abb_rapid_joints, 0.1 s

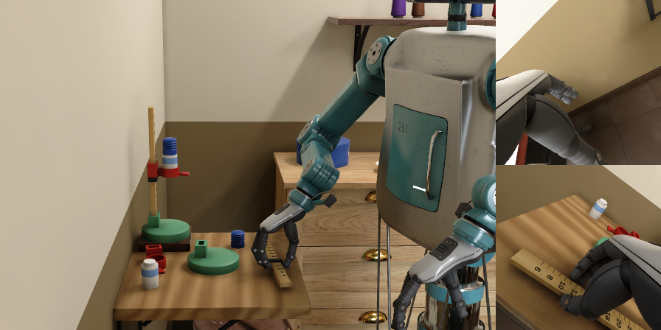R joints 25 44 -67 123 -2 -73 89, 368 -143 26, 4 20 -98, 98 -18 0, 27, tips 16 28 123, 21 68 124, 4 71 125. L joints -32 38 16 144 28 -73 23, 290 329 109, -5 0 -100, -100 0 5, 96, tips 15 12 123, 21 -106 124, 4 -106 125. Torso joints 363. Base. Camera 890 1170 610, -31 -92 -25, -95 32 1
T_ROB_R: MoveAbsJ [24.6,43.9,-67.0,123.0,-1.7,-73.3,89.4], vmax, fine, tool0;
T_ROB_R: g_MoveTo 26.7;
T_ROB_R: Set_thumb [15.9,27.6,123.4];
T_ROB_R: Set_index [21.0,67.5,124.5];
T_ROB_R: Set_middle [4.2,71.1,124.8];
T_ROB_L: MoveAbsJ [-31.6,38.2,15.8,144.0,28.3,-73.1,23.1], vmax, fine, tool0;
T_ROB_L: g_MoveTo 96.0;
T_ROB_L: Set_thumb [15.1,12.0,123.1];
T_ROB_L: Set_index [21.2,-105.6,124.2];
T_ROB_L: Set_middle [4.1,-106.2,125.3];
Set_torso [362.6];
Set_base [0.0,0.0,0.0];

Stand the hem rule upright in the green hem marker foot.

T_ROB_R: MoveAbsJ [24.0,43.6,-67.2,121.7,-2.5,-72.1,89.7], vmax, fine, tool0;
T_ROB_R: g_MoveTo 16.0;
T_ROB_R: Set_thumb [16.3,38.6,120.0];
T_ROB_R: Set_index [21.0,59.8,122.7];
T_ROB_R: Set_middle [4.2,65.3,123.4];
